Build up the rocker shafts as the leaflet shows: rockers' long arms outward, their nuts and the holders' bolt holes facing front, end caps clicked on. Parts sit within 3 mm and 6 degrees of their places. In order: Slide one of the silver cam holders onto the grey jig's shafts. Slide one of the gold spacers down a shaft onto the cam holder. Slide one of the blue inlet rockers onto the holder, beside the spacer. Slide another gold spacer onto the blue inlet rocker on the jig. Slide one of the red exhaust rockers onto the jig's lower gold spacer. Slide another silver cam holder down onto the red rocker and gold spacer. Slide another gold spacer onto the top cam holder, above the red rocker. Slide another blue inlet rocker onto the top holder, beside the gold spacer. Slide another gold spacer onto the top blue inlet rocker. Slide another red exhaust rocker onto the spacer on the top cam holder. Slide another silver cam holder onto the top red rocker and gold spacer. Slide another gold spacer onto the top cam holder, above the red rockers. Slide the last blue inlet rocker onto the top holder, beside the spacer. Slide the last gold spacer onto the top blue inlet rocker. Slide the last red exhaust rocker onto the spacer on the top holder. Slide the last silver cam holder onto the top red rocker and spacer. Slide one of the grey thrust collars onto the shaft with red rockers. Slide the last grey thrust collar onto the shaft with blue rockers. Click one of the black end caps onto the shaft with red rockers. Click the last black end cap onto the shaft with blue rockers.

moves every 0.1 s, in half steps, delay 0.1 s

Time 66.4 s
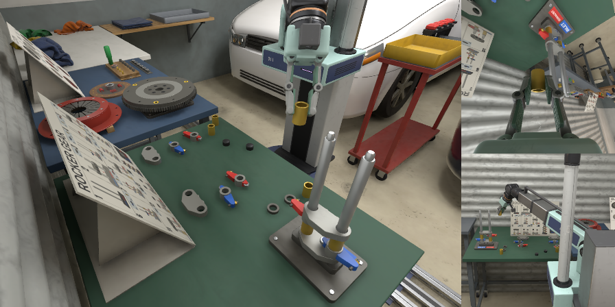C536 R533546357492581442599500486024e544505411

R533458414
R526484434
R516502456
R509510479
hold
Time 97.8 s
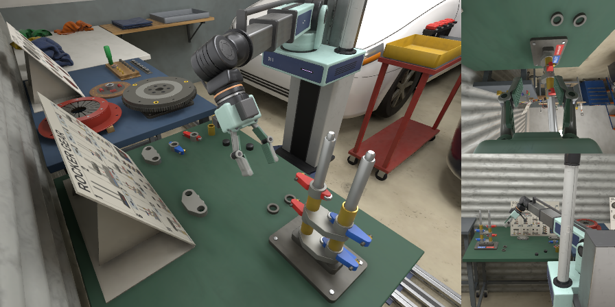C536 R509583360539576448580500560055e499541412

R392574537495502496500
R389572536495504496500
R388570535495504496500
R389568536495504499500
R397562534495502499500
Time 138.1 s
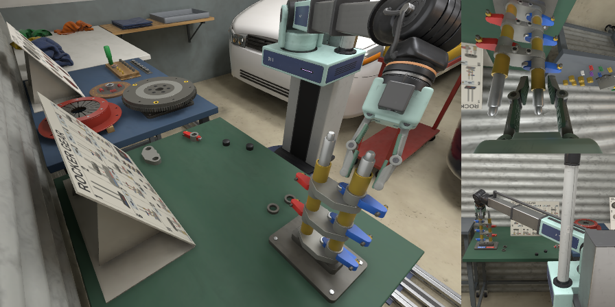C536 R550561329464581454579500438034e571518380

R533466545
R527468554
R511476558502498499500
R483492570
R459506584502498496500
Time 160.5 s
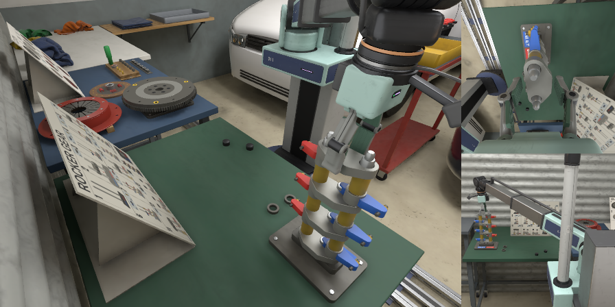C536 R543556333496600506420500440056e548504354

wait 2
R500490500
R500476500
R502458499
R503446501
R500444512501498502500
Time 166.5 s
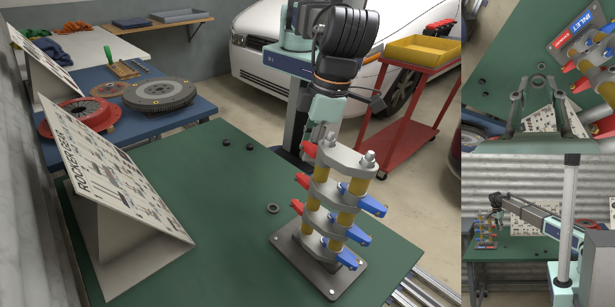C536 R541572365490599500497500400028e550519389

R508370463500462500500
R502374452502462499500
R496388438502462499500
R490406423500462500500
R486438416500466500500
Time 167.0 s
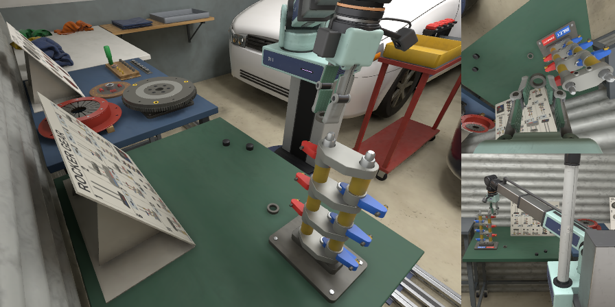C536 R541546354491600498525500403028e550496379

R485466414500472500500
R488492431500482500500
R493506453
R498510476
R499506491
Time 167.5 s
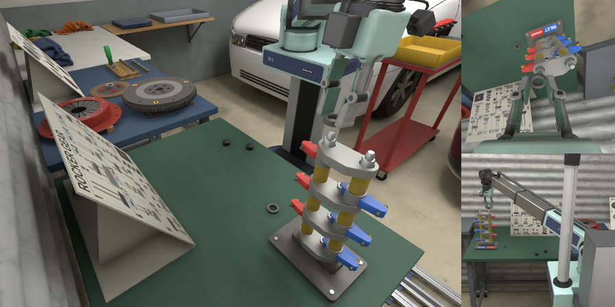C536 R539543340491600496537500407028e548492366

hold
hold
R500510500
R500522500
R500534500
R500538500
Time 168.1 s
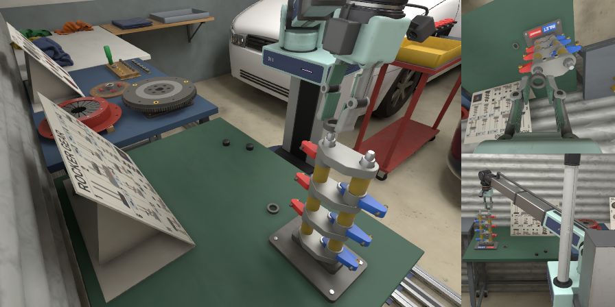C536 R539545340491600496537500407028e548495366

R500534500
R500526500
R500516500
R501508502500500500511
R500504500
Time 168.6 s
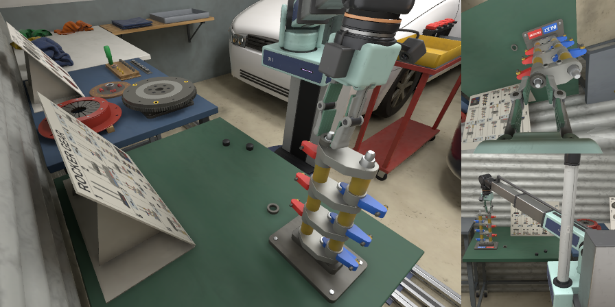C536 R539551340491600496537500407028e548500366

hold
hold
hold
hold
R501488502
R503474501
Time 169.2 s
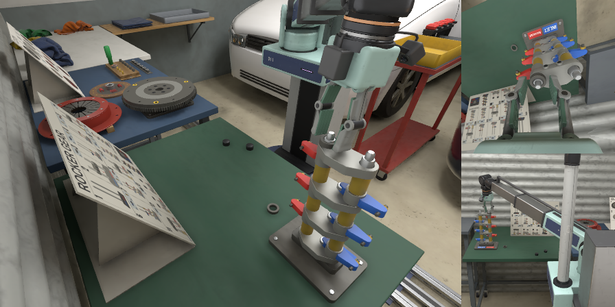C536 R539551340491600496537500407039e548500366

R504456502
R505446504
R498452517
R490466534
R475494561500502500500
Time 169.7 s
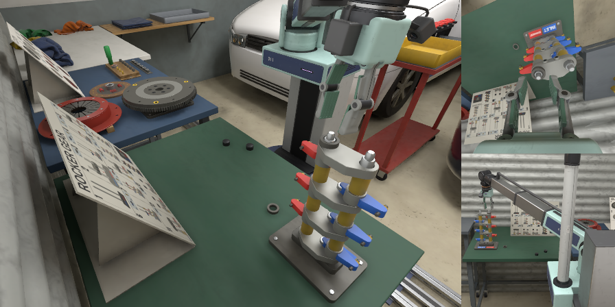C536 R539542342491600496537500407039e548492369

R463518584500502500505
R457550597
R456576595501502502500
R459598584
R466612568
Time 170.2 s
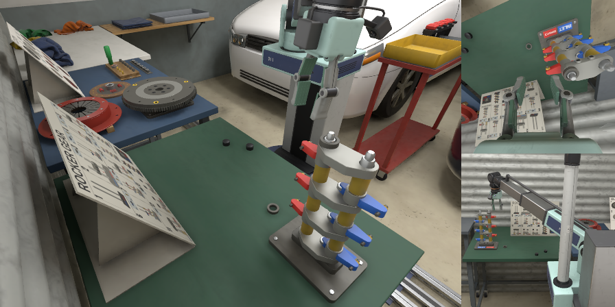C536 R531550359490599496536500407044e541502387

R470622552
R474630536
R482634520500498500500
R486636508
R493636495
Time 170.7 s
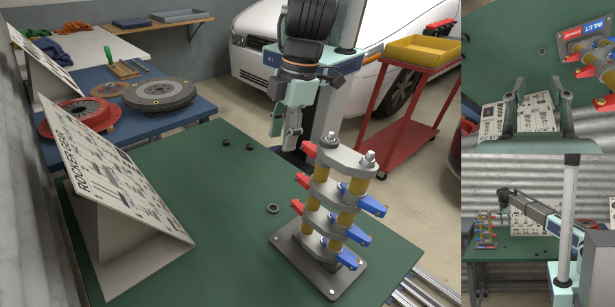C536 R526580369490599497536500407044e537526395

R497634483498498501500
R500626477
R503610477500498500500
R504584484
R503556489
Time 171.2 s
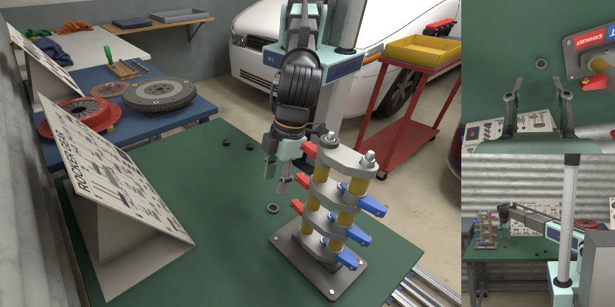C536 R525604365490599496537500407044e537549391

R501528495
hold
R500502500
hold
hold
R500508500
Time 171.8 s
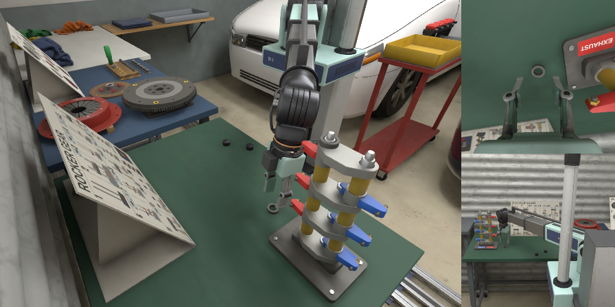C536 R526610364490599496538500407044e537552391

R500518500
R498534501
R498542501
R498542501
R500534500
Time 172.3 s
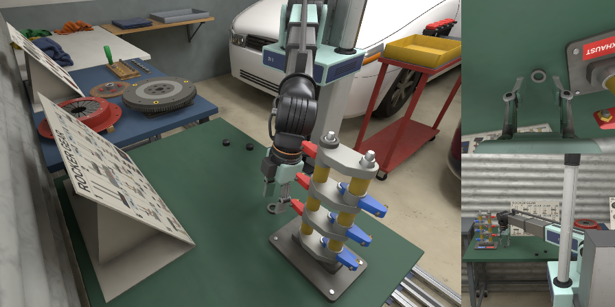C536 R525616364490599496538500407044e537558391

R500520500
R500508500497500499460
R500502500497500499460
R500498500500500500460
R500500500500500500460
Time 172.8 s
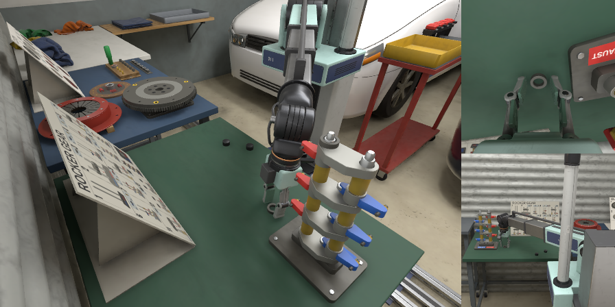C536 R525618364490599495538499407029e537560391

hold
R500500500
hold
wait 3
R500490500
R501474502
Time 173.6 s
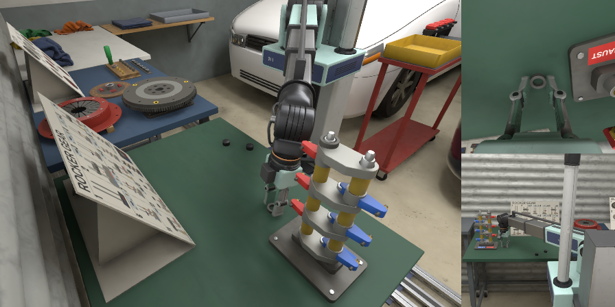C536 R525618364490599496538499407029e537559391

R505448504
R511422507
R523400512
R536386514
R545380511
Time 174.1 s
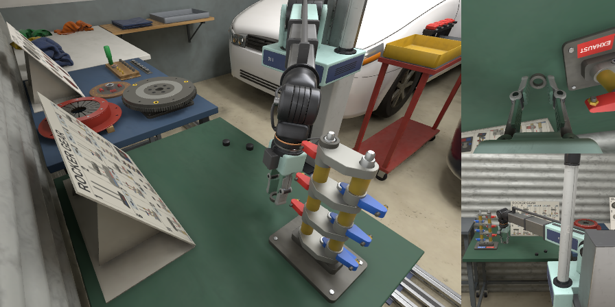C536 R528604366490599495538499407029e539545393

R553378504
R557380490
R557382479
R556384465
R553388455
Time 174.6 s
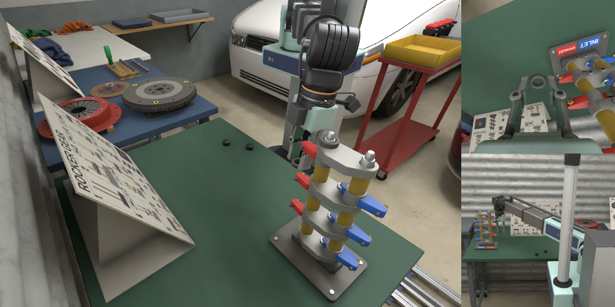C536 R540576364490599495538499407029e550522391

R549390446
R546392436
R537396425
R530400416
R516410408
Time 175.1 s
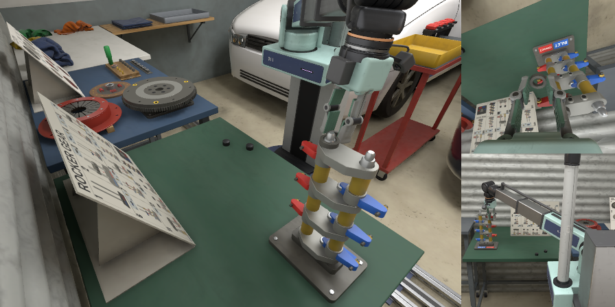C536 R550553350490599496538500407029e558502377

R505422400
R494446402
R487470410
R489494433
R493508456
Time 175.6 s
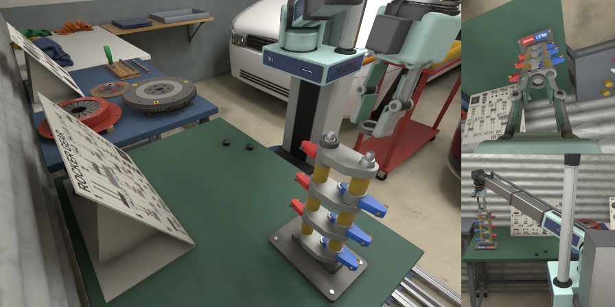C536 R549542330490599496538500407029e556491357

R499512478
hold
hold
hold
R500510500
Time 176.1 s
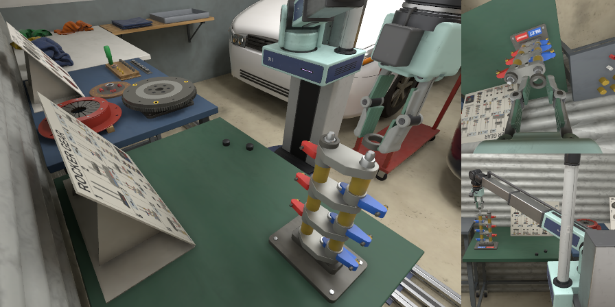C536 R549543327490599496538499407029e556493354

R500520500
R500532500
R500536500
R501534502
R501528502
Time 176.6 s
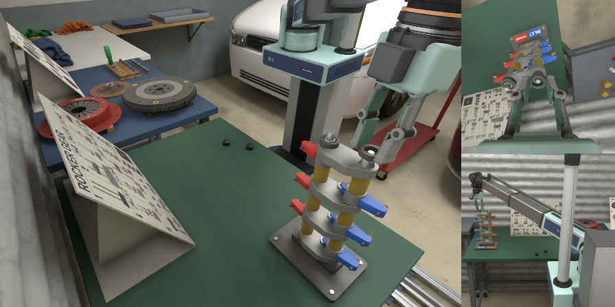C536 R549549328490599496538500407029e556498354

R500518500
R500510500501500502510
hold
hold
hold
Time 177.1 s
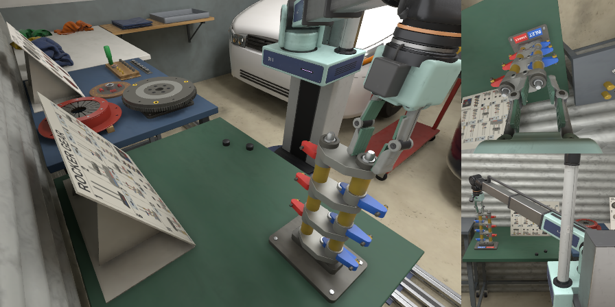C536 R549552328490599496538500407039e557500354

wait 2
R502488499
R503476501
R505458501
R506448506
R505452516
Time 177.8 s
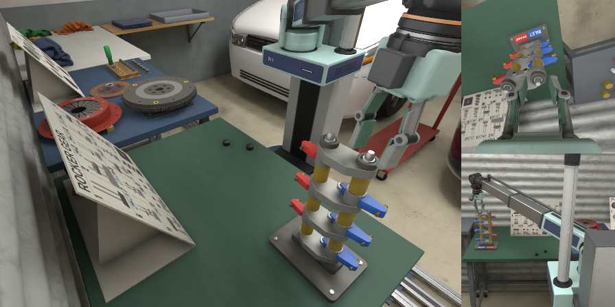C536 R549546328490599496538500407039e557495354

R503466533
R498492561
R493512587
R485528610501500497500
R481540619
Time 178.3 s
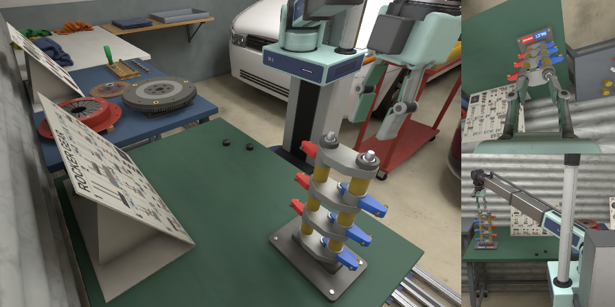C536 R549543339490599496538500407039e557494368

R476550622
R474558622
R469562618
R465566615
R460568611
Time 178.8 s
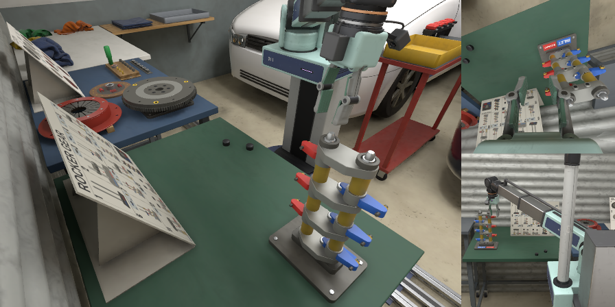C536 R544555365491599496538500407039e552505394

R459570609
R457574606
R455576605
R454578603
R453578602
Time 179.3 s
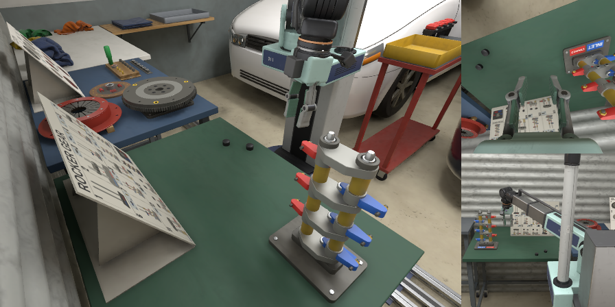C536 R534572390491600496538500407039e544520416

R452578600
R452580600
R452580600
R453582599
R453582599
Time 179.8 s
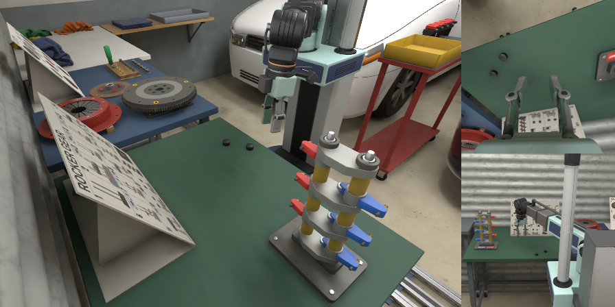C536 R524588409491600496538499407039e536535438

R456582595
R461580588501500502500
R468574572
R480560549
R488544528
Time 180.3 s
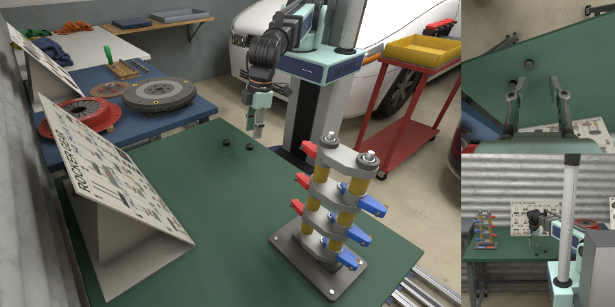C536 R516605428491599496538500407039e531548454

R495524512
hold
hold
hold
R500508500
R500518500
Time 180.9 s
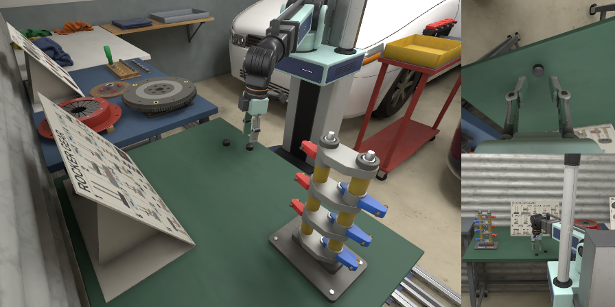C536 R515609430490599496538500407039e530551455

R500534500
R500544500
R500542500
R500532500
R500518500
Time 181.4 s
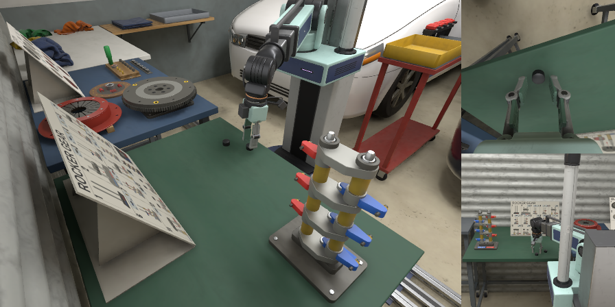C536 R515617430490599496538500407039e530557455

R500508500500500500461
hold
R500500500
hold
R500498500
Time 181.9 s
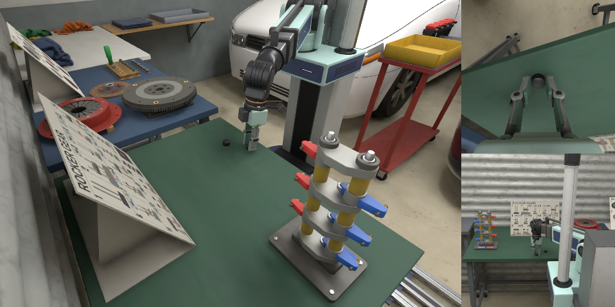C536 R515618430490599496538500407024e530558455

hold
hold
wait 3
R500490500
R502476499
R504450491
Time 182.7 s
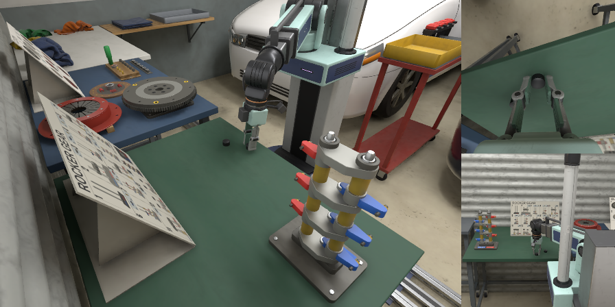C536 R515617430490599496538500407023e530557455

R506430478
R512412454
R518406432
R523406413
R525408404
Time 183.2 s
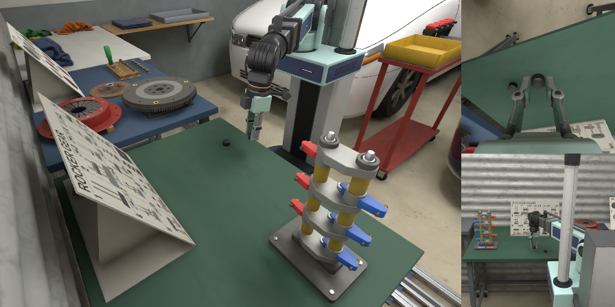C536 R517601422490599496538500407023e532543446

R527412399
R528414396
R528418396
R528418396
R528418396
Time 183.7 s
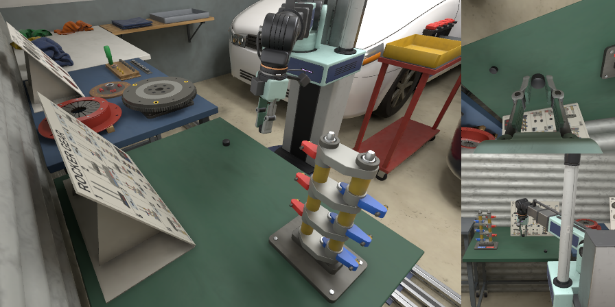C536 R523582401490599497538500407023e536527424

R528418396
R529416398
R529416398
R527416399
R529418398
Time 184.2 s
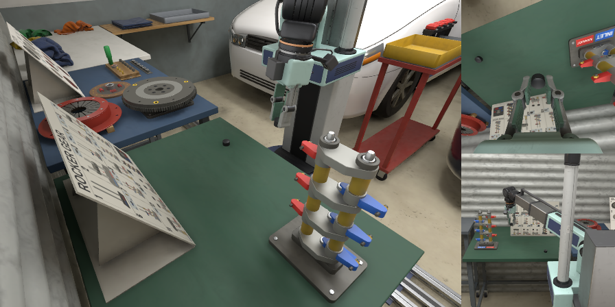C536 R529564379490599496538500407023e540511402

R526418397
R528418396
R528422393
R528430393
R528448401
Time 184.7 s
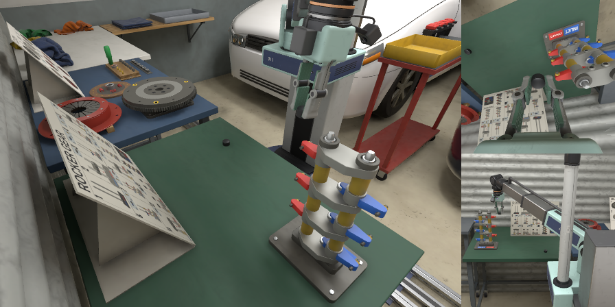C536 R534546356490599497538500407023e545495380

R525468412
R517492434
R513506455
R506510478
hold
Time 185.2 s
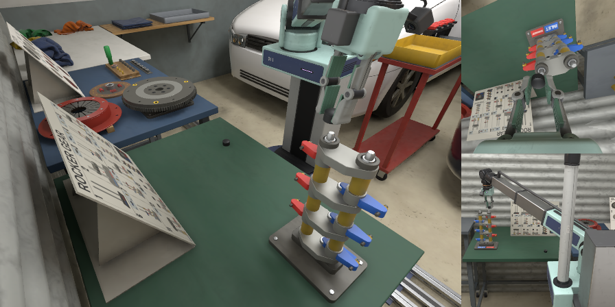C536 R539542340490599497538500407023e548492366

hold
hold
R500510500
R500518500
R500526500
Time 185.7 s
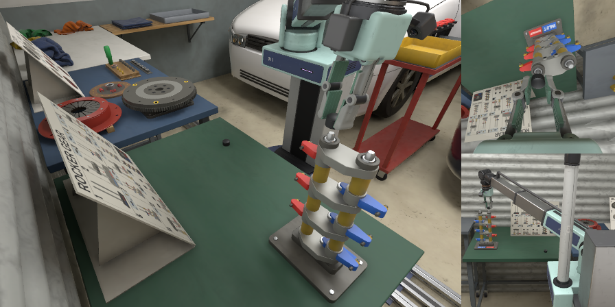C536 R539544340490599496538500407023e548493366

R500526500
R500526500
R500524500
R500522500
R500518500
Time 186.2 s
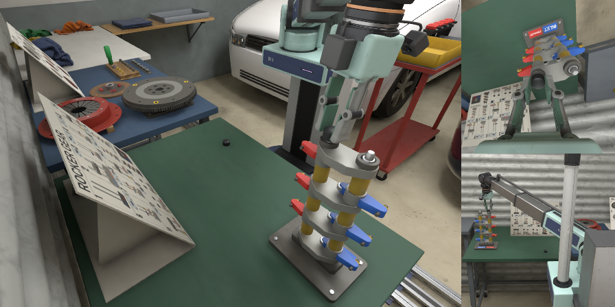C536 R539549340490599496538500407023e548498366

R500518500
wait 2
R500512500
R500506500
R500500500
R500494500
hold
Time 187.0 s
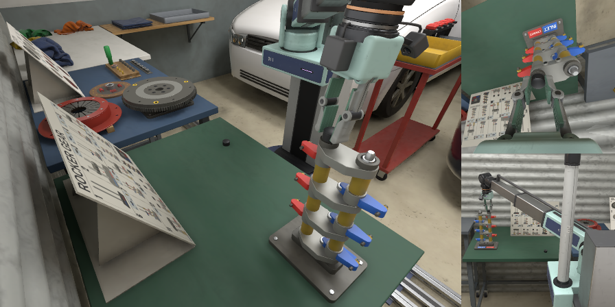C536 R539549340490599496538500407023e548498366

hold
hold
R500496500500500500511
R500498500
hold
hold
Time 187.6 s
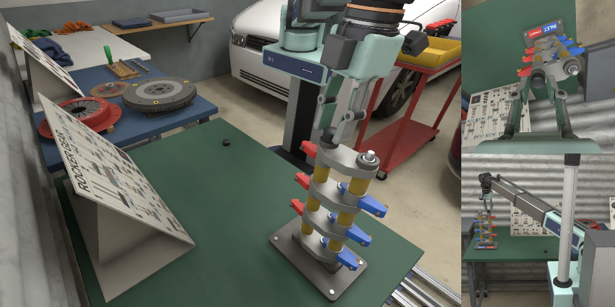C536 R539548340490599496538500407035e548497366

hold
hold
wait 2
R503490501
R504476502
R504458502
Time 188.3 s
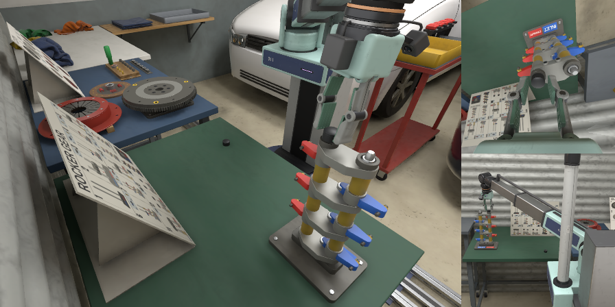C536 R539547340490599496538500407035e548496366

R503448505
R499456514
R492472530
R479498556
R466518577
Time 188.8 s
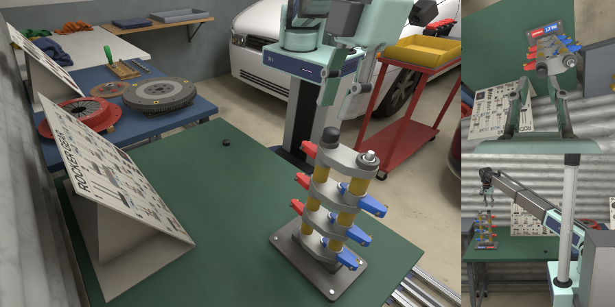C536 R538539345490599496538500407035e547490371

R458538599
R453548606
R450558610
R449564608500500500506
R451568607
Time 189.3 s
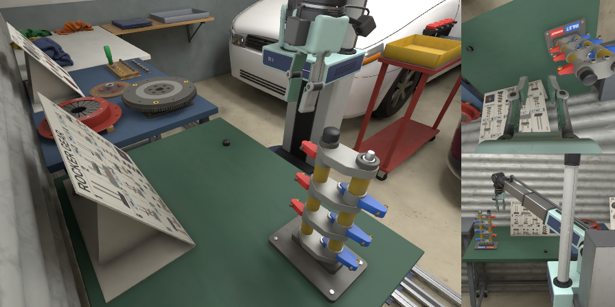C536 R528549367490599496538500407035e539499393

R452570604
R451574603
R451576603
R450576601
R453578599
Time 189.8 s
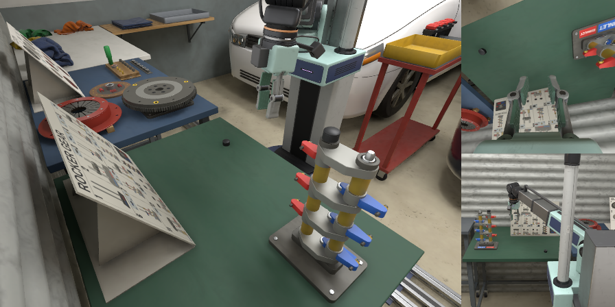C536 R517567391491599496538500407041e531514415

R453578599
R453580599
R453580599
R453580599
R453580599
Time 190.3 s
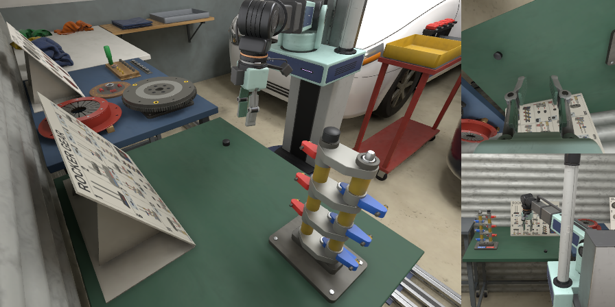C536 R508583410491599496538500407041e523529435

R453580599
R453582599
R455582593
R460580583
R468574569
